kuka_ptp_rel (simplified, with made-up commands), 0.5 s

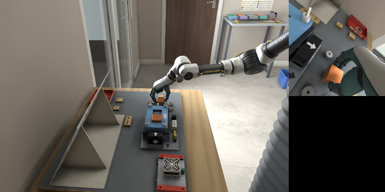R joints 5 39 80 30 -52 15, 459 -524 870, 0 0 -100, 95 -31 0, 34, tips 15 24 124, 24 72 125, 6 72 125, -10 43 56, -22 41 51. Torso joints 453. Base. Camera 728 378 1466, -17 -84 -52, -98 21 -2

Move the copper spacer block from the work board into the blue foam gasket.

PTP_REL {A1 -2.01, A2 7.76, A3 12.05, A4 3.52, A5 -8.45, A6 7.74}
GRIP(19.0)
